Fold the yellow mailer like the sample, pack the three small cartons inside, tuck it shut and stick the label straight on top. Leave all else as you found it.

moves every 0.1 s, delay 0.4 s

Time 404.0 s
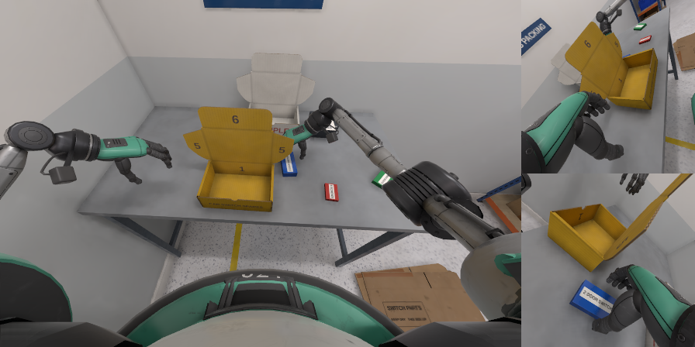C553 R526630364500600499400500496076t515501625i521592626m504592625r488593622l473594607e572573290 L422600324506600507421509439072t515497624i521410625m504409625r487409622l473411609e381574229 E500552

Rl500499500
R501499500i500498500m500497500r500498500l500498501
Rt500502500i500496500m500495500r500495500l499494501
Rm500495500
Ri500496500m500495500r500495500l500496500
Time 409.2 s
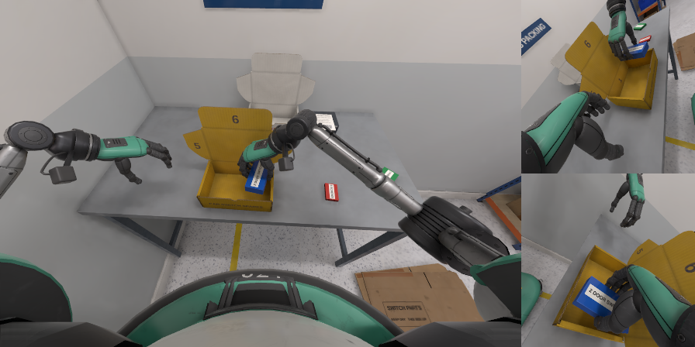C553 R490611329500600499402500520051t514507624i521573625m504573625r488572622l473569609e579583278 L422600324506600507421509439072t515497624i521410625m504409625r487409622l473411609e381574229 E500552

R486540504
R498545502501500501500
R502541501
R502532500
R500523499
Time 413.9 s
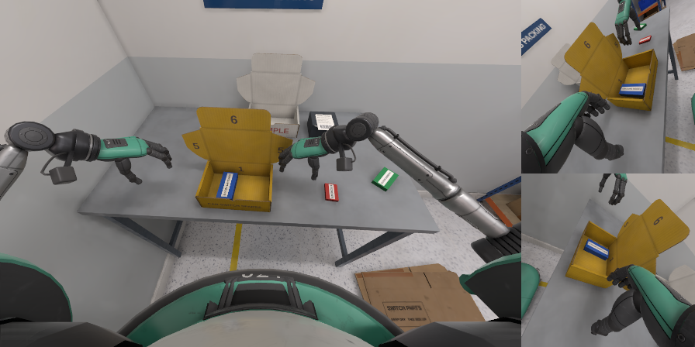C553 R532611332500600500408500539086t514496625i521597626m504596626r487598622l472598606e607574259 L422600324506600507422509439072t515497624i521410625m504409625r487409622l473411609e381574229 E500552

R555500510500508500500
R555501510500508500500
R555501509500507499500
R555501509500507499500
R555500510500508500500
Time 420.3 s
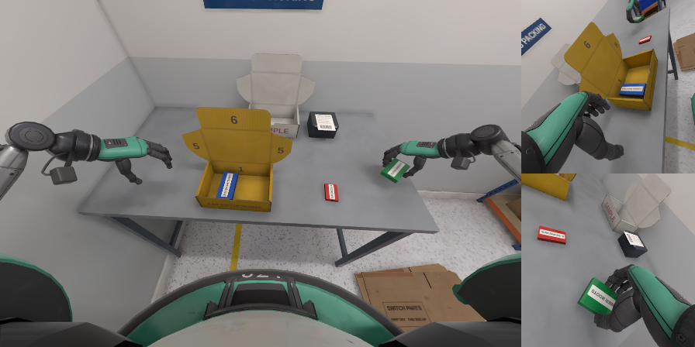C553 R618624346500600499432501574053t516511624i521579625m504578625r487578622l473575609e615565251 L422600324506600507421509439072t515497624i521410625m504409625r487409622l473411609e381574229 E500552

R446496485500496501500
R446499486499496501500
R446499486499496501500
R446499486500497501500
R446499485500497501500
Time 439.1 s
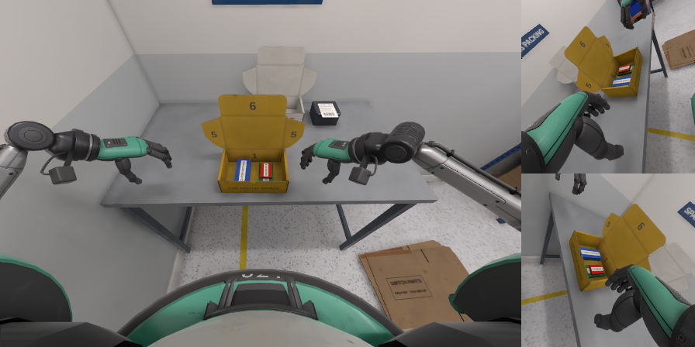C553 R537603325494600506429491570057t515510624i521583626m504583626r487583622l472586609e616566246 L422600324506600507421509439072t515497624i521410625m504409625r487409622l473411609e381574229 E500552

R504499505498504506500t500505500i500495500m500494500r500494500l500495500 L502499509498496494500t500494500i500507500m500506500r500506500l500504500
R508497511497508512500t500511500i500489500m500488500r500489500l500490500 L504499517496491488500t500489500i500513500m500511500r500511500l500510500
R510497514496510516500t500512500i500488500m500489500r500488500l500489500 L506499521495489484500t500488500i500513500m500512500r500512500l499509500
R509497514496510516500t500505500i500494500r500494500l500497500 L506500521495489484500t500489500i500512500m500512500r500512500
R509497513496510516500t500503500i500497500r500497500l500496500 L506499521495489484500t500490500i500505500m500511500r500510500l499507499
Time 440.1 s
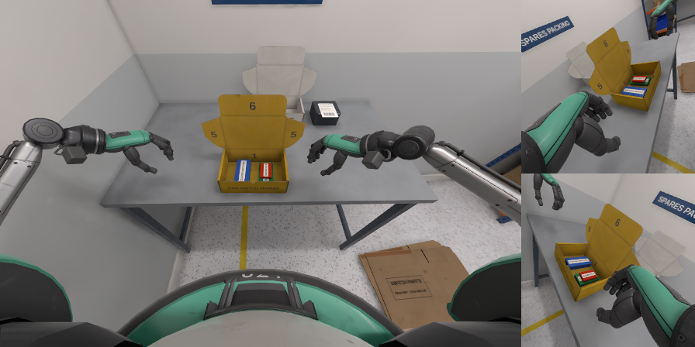C553 R540601331470595502444480581035t515521625i521571626m504570626r487571622l472575610e618564243 L426599333530595501437521425040t515482624i521427625m504427625r487426622l472423610e384578236 E500552

R507499516495510516500 L506500520496488484500t500493499i500503500m500502500
R506498517496510515500 L506500520496489485500t500501500i500501500m500499500
R505499517496510515500 L506500519495489485500m500499500
R504499518496510515500 L506500520495489484500i500499500
R503500521496510516500 L507501519495489484500
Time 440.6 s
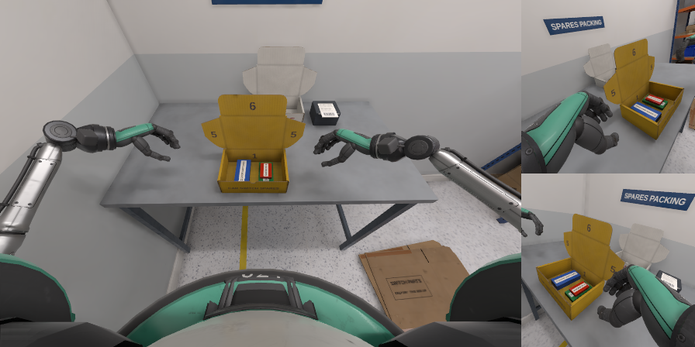C553 R543599338445583503467475591029t515525624i521568625m504569625r487571622l472572610e617568240 L430599344555583501460527412030t515476624i521430625m504431625r487429622l472427609e389584242 E500552

R502500522496510516500 L507501519495489485500
R501501524496511515500 L506501519495488485500
R499501526496511515500 L506501519495488485500
R498501527496510515500 L507500519495489484500
R498501528496510516500 L507500520495489485500
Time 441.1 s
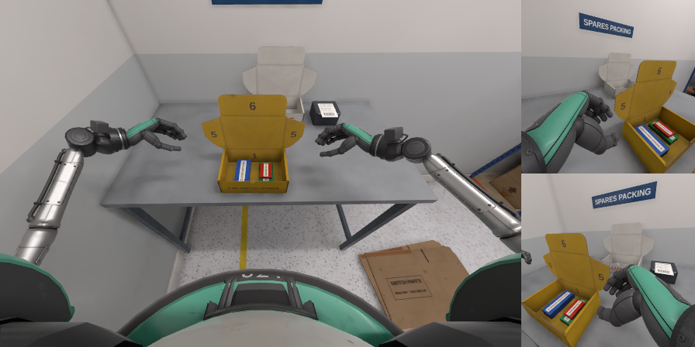C553 R545598348425566509490476597031t515524625i521570625m504570625r487571622l472572610e612576241 L434598354576565507486526405031t515476624i521430625m504430625r487429622l472427609e396589246 E500552

R498502528496511515500 L507501519495489485500
R498502526496510514500 L507501517495489486500
R498501517497506509500 L505501511497493490500
R499500506499503504500
hold
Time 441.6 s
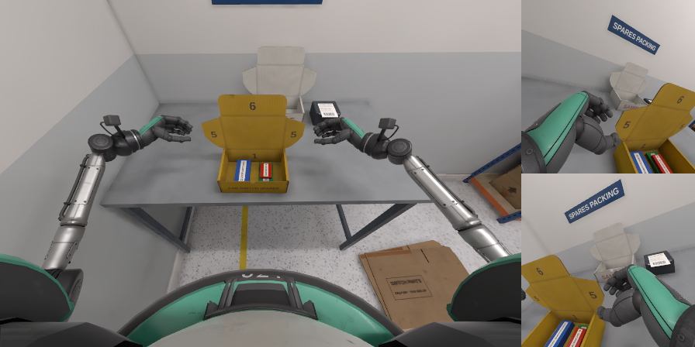C553 R544598362412544519514484598031t515524625i521570625m504570625r487571622l472572610e603584247 L438597365588544518511517402031t515476624i521430625m504430625r487429622l472427609e404593250 E500552

L500499499
hold
hold
hold
hold
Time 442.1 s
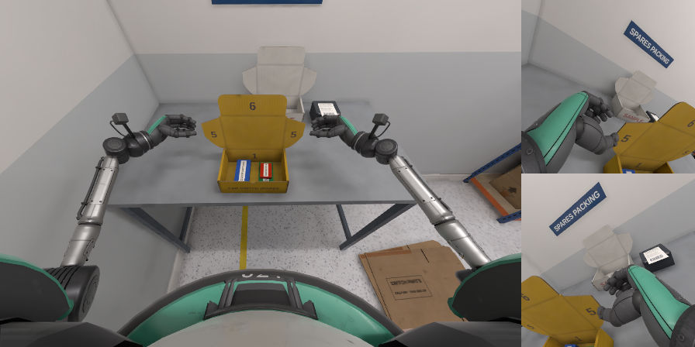C553 R543598369409532526525491596031t515524625i521570625m504570625r487571622l472572610e598588250 L440597370592532525523510403031t515476624i521430625m504430625r487429622l472427609e408595251 E500552

hold
R490499500t500507499i500495500m500495500r500494500l500495500 L510499499t500495500i500505500m500505500r500505500l500505500
R480500501i500490500 L521500500t500491500i500509500
R474500500t500506500i500496500m500495500r500494500l500495500 L528500500t500496500i500504500m500505500r500505500l500505500
R475500500t500503500i500495500m500495500r500495500l500495500e500497507 L526500500t500497500i500505500m500505500r500505500l500506500
R483499500t500503500m500495500e511486509 L516499500t500497500m500504500r500505500
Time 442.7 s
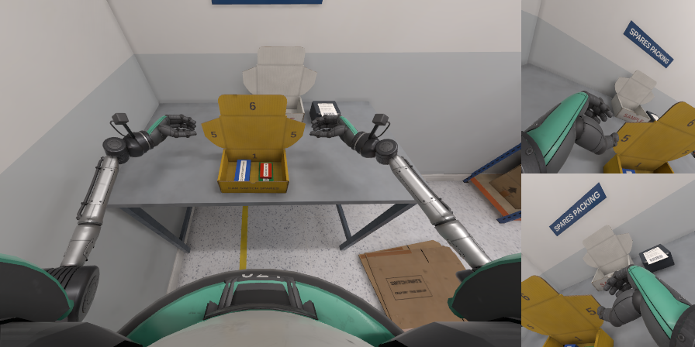C553 R543598369409533527525491596031t515524625i521570625m504570625r487570622l472572610e598588250 L440597370591532525523510403031t515476624i521430625m504430625r487429622l472427609e408595251 E500552

Rt500509497i500494498m500498499e520476511 Lm500503500
Rt500501500i500499500m500499500e523472511 L501499500t500497499i500502499
Rt500506498i500496499m500498499e520474511 Lt501489497i500507498m500504499
Rt501514495i500492498m501495499e515477510 Lt500499500i500501500m500501500
R500499500t502521492i499488496m501494498e511480509 Lt500494498i500503499m500502499r500502500l500502500
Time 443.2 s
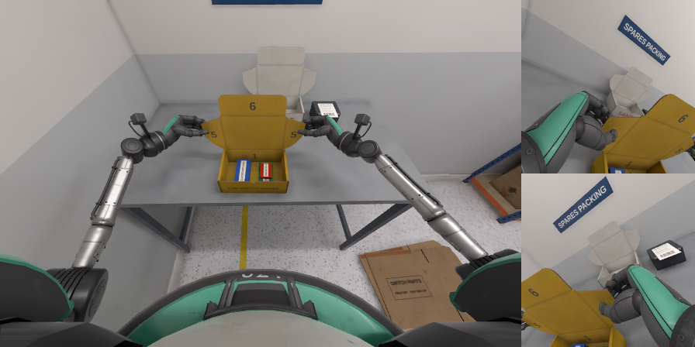C553 R533598369409533527525490596014t515532624i521561625m504561625r487561622l472564610e599586253 L451597370591532525523510403014t515468624i521439625m504439625r487438622l472437609e411597251 E500552

Rt499492503i500505501m500502501e508484507 Lt499505502i500496501m500498500r501500500l501500500
Rt499488504e505488505 Lr500499500l500499500
Rt500487504i501506502m499504502 Lm500498501r500499500l500499500
Rt500495501i500502501m500501501e503492503
Rt500505500i500498500m500497500r500496500l500496500 Lt500497500i500502500m500502500r500503500l500503500
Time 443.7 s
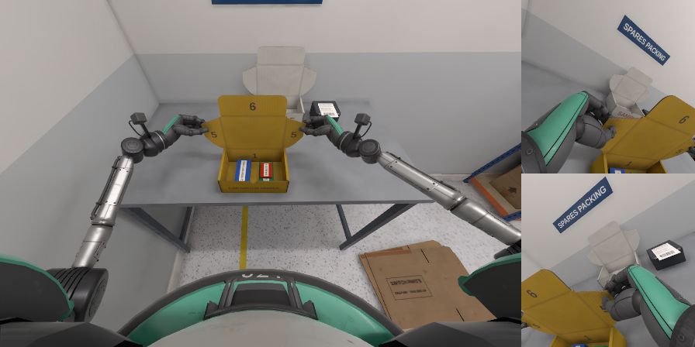C553 R533598369409533527525491596000t515543621i521556624m504557624r487561622l472563610e608573258 L451597370591532525523510403004t516462622i521443624m504441625r487440622l472438609e411597251 E500552

R501499499t500509499i500493499m500494499r500494500l500494500 L500500498t500495500i500504500m500505500r500505500l500506500
R500500497m500494500r500494499l500494500 L500500497t500495500i500504500m500505500r500505500
R500500497t500506500i500495500m500495500r500493499l500494500 L500500497t500495500i500504500m500505500r500505500l500506500
Rt500504500i500496500m500495500r500499500l500495500 Lt500495500i500505500m500505500r500505500l500505500
Rt500499500i500495500m500499500 Lt500500499i500505500m500503500r500501500
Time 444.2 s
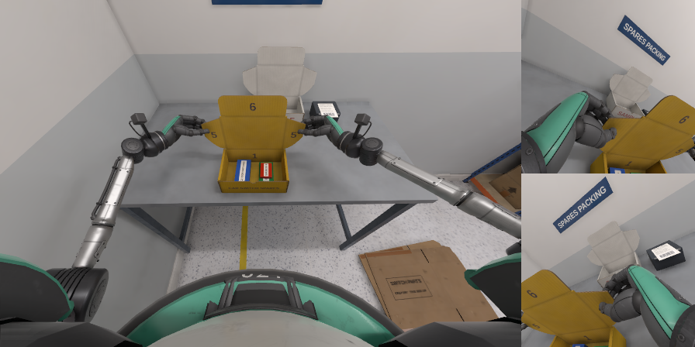C553 R533598369409533527525491596011t515534625i521560626m504559626r487559622l472561610e609569261 L451597370591532525523510403009t515465624i521440625m504440625r488440622l472439609e411597251 E500552

R499500499500501500500t501511496i499496498m500497498r501497499l501496499 L500500499500498500500t500497499i500503500m500501499r500501499l500503500
R497500494500507501500t503528487i499488494m501493495r501495498 L502501494500492499500t502480492i499507496m500504497r500503498l500503500
R495500489501514503500t506541476i498481489m501489493r501494497e507491496 L504501489500485497500t505464482i499515492m501508495r501505498
R495500485502518504500t507542473i498478488m501487493r501493497e505496494 L505501485501482496500t507456473i498522488m501513494r501506497
R494500485501519504500t506541474r501494497e501503495 L506501485502481496500t506459474i497523488m501513493
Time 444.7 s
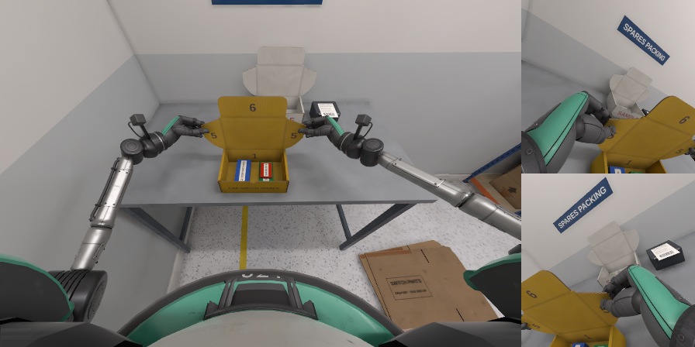C553 R533598369409533527525491596001t515538625i521554626m504554626r487555622l472553610e610569260 L451597369591532525523510403001t515462625i521446626m504446626r487445622l472447610e411597250 E500552

R492500486501520504500t506540475i497477488e497508497 L508501486502481496500
R491501487501520505500e491517497 L509501487501481496500t506461475i497524487e553515473
R489501488502518505500e487522498 L511501488501481496500e557510475
R487500489502517504500 L512501489502483496500e558506478
R486500490501513503500 L513501490501487497500e552501483
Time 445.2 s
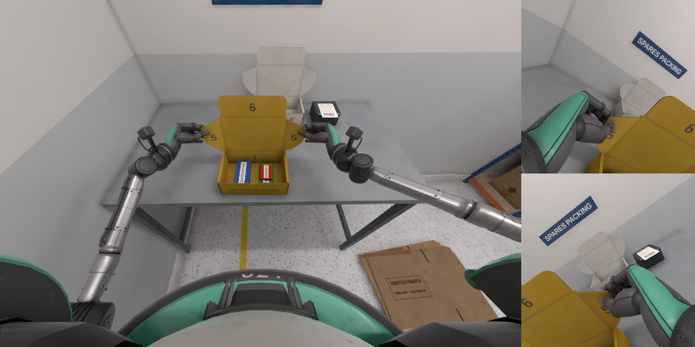C553 R532598364418528550550490586000t515543623i522554625m503554625r488554621l473551609e612566258 L452597364583527549549510413000t516457624i522445625m506446625r488446621l472449610e417602238 E500552

R485500492501509503500i498476487r500496498 L514501492501491497500e540498487
R486500494 L513501494500495498500e524498491
R487500495500501501500 L512501496i498525487r500503499e511499494
Ri498475487r500499500 L508500498
hold
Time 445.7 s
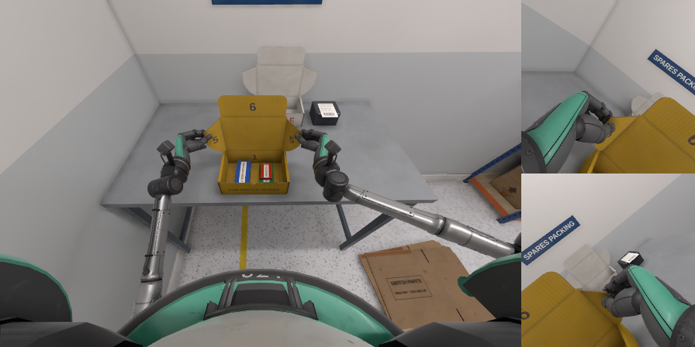C553 R528598359435523572573492568000t515543623i521555625m502553624r488552620l473551609e607575257 L455597359566522572572509431000t516457623i522445625m506446625r488447620l472449610e443607226 E500552

R501499502 L499500503
R506499504 L494500505e486502505
R509499506 L491500507e482502507
R508499507 L491500507e483501507
R505499505 L494500505e490501505
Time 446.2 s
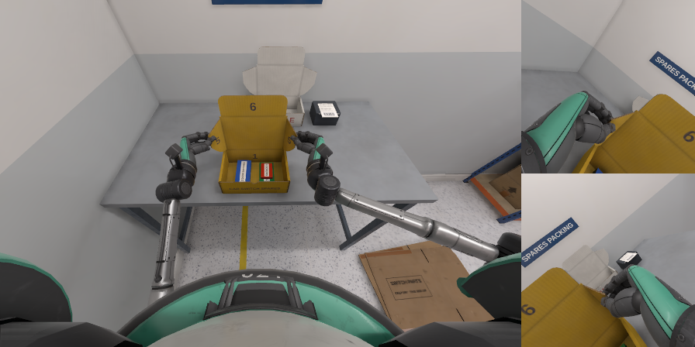C553 R525598357437522574575492566000t515542624i521555625m502553624r488551620l473551609e604578258 L457597358564521574574508434000t516457624i520445625m506446624r487448620l472449610e450606223 E500552

Le496500502
hold
hold
hold
R500500500
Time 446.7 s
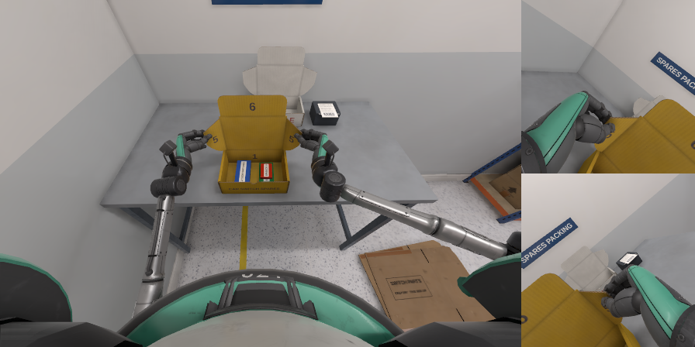C553 R528598360436522574574492567000t515542624i521554625m502553625r487553621l473551609e606576257 L454597360565521573574508433000t515457624i520446625m506446625r487446621l472449610e443607226 E500552

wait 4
R499500500
Lt505461476i499525487r501505498
hold
hold
Lt502478490i499513494m499507497r501503499
Lt499500500i499500500m500501500r499500500
Lt500501500i500499500m500499500r500499500l500499500
Lt500501500i500498500m501498500r500498500l500498500
Rt505540475i498475486 Lt500501499m500498499r500498500l500497500
Lt500502499i500498499m500498499r500497500l500496500
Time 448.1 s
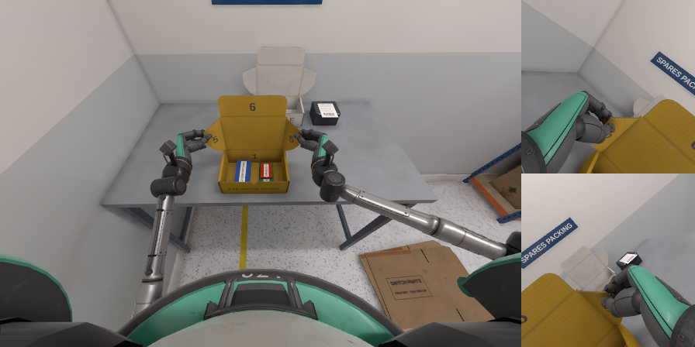C553 R528598360436522574574492567000t515542624i521554625m502553625r487553621l473551609e605577258 L454597360565521573574508433000t515457624i521445625m506446625r487446621l472449610e443607226 E500552

Lt500509500i500493500m500493500r500494500l500490500
Lt500508501i500493500m499493501r500494500
Lm498495501
Li500501500m498500500l500496500
L496500496m499502500l500498500
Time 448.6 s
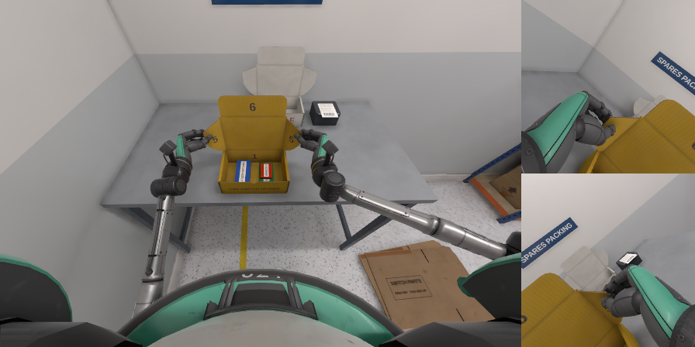C553 R528598360436522574574492567000t515542624i521554625m502553625r487553621l473551609e605577257 L454597360565521573574508433003t515460624i521442625m506443625r487443621l473446609e443607226 E500552

L489500491501499500500
L482500488t500495500i500504500m500505500r501505500l500504500
L479499491501499499500i500505500m500505500
L478497501t500498500i500501500m500501500r500505500
L480495514t500490497i500506498m500503499r500502500
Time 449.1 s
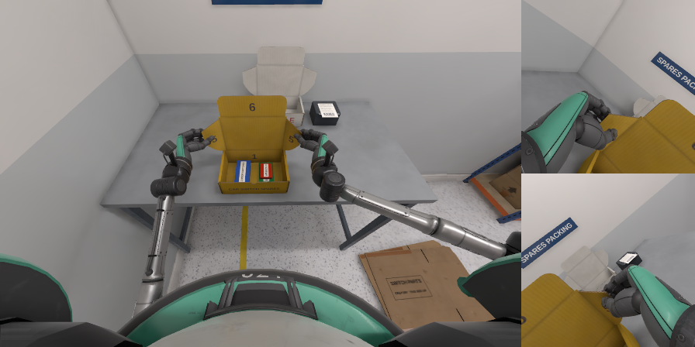C553 R528598360436522574574492567000t515542624i522554625m502553625r487553621l473551609e605577257 L454597360565521573574508433016t515468624i521437625m504437625r487437621l473436609e443607225 E500552

L487496525t501481493i500510497m500505498
L497498530t500498500i500501500m500501500
L508500522t501496498i500502499m500501499
L517500505t500508503i500498501m500498501
L520500491
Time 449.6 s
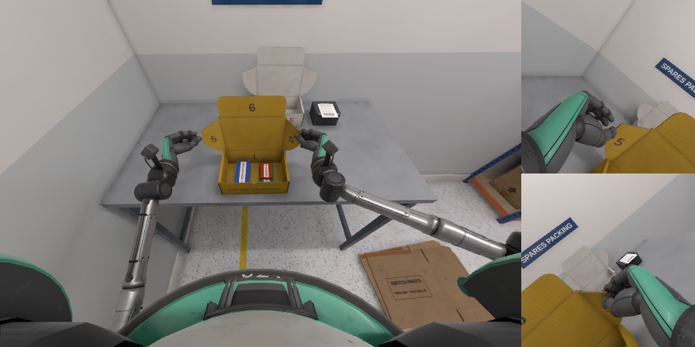C553 R528598360436522574574492567000t515542624i522554625m502553625r487554621l473551609e605577258 L444596359564519574575508434006t515463624i521442625m504442625r487442621l473440609e435606224 E500552

L518500486
L517500487t500504501e514500487
L517501488e510500488
L518501490t500503500e508500489
Rt505539476i498474486m503486493 L519500493t500503500e507499492
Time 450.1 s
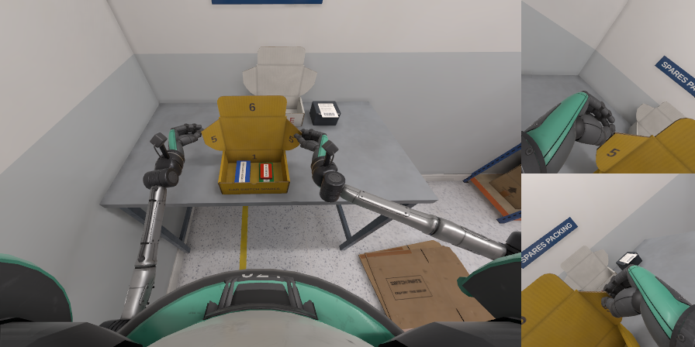C553 R528598360436522574574492567000t515542624i522554625m502553625r487553621l473551609e605577257 L448596366564520574575508434002t515460624i521443625m504443625r488442621l473440609e439607231 E500552

L516500497500502501500t500507500i500497500m500497500r500497500l500497500e498500498
L510499501500505501500t500507500e481500504
Rm504485492 L504499505499510502500t500511501i500495500m500495500r500495500l500495500
L501498507499514502500t499510501i500496500m500496500r500496500
Rm503486493 L499498508499516503500t500512501i500495500m500495500r500495500l500495500
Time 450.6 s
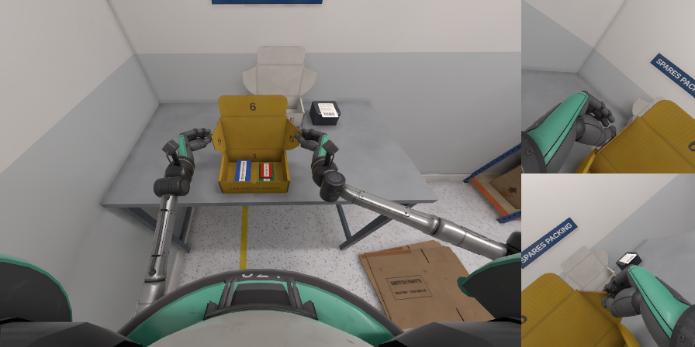C553 R529598360436522574574492567000t514542624i521554625m502553625r487553621l473551609e606577257 L456596360564520575575508434005t515463624i521443626m504443625r488442621l473440609e444607225 E500552

Rm500488494 L500498508499517503500t500511501i500496500m500496500r500496500
L501497508498517504500t500512500i500495500m500495500r500495500l500495500
Rm503486492 L502497507498517504500t500511500i500496500m500495500r500496500l500496500
L504497507499517504500t500511500i500495500m500494500r500495500l500495500
Ri499474485m500488494 L506497507499516503500t501509500i500495500r500495500l500495500
